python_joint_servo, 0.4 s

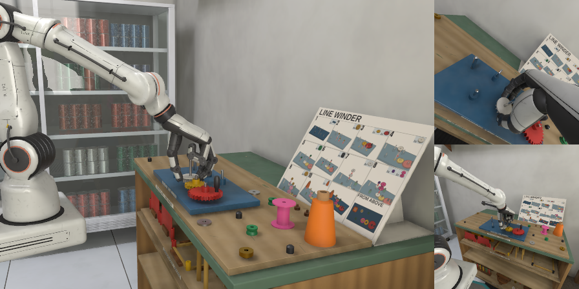R joints 35 -13 132 19 34 -52, 470 -197 69, 0 0 -100, 98 -20 0, 43, tips 21 35 176, 34 100 178, 9 99 177, -14 61 79, -31 59 72. Torso joints 290. Base. Camera -91 -1173 389, 55 81 -20, 83 -56 2
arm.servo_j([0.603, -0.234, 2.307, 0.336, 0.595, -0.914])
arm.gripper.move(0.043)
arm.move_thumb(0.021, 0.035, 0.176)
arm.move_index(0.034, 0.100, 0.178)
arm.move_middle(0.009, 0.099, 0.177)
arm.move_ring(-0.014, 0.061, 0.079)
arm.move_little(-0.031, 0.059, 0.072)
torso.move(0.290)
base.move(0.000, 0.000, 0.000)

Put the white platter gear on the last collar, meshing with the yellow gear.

arm.servo_j([0.603, -0.237, 2.302, 0.326, 0.606, -0.908])
arm.gripper.move(0.049)
arm.move_thumb(0.021, 0.031, 0.176)
arm.move_index(0.034, 0.103, 0.178)
arm.move_middle(0.009, 0.102, 0.177)
arm.move_ring(-0.015, 0.060, 0.080)
arm.move_little(-0.030, 0.058, 0.073)
